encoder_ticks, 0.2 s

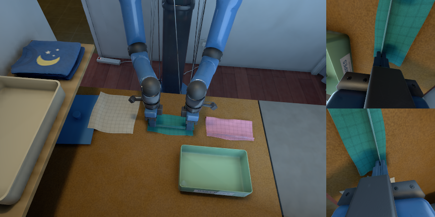R joints -20 10 101 -2 -100 -70, 504 -71 34, 18 3 -98, 98 -1 18, 3. L joints -17 8 103 -2 -100 -75, 505 97 33, 19 -1 -98, -98 1 -19, 3. Torso joints 661. Base. Camera 968 6 862, -55 -4 -83, -9 100 2
1824,2158,3199,2026,906,1249,3,1857,2143,3216,2021,905,1198,3,661,0,0,2048

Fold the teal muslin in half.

1825,2167,3161,2021,928,1247,26,1860,2152,3180,2019,925,1195,26,661,0,0,2048
